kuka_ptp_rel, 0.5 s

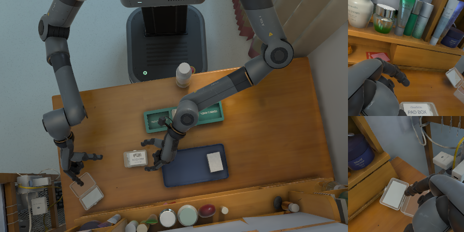R joints 11 36 -8 104 34 -63 88, 643 -289 95, 35 69 -64, 66 -66 -35, 70, tips 17 -12 122, 29 105 124, 6 44 75, -13 40 66. L joints 53 40 -81 95 5 -31 141, 607 -87 75, 8 -79 -61, -98 -17 9, 46, tips 17 -4 124, 27 -89 125, 6 -44 75, -13 -40 67. Torso joints 596. Base. Camera 688 4 1449, -16 1 -99, 5 100 0

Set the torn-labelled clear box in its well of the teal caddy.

R: PTP_REL {A1 -0.02, A2 0.03, A3 0.02, A4 0.23, A5 -0.06, A6 -0.15, A7 0.11}
R: GRIP(70.2)
L: PTP_REL {A1 -2.58, A2 -6.54, A3 -0.42, A4 -8.67, A5 -5.24, A6 3.00, A7 1.92}
L: GRIP(45.7)
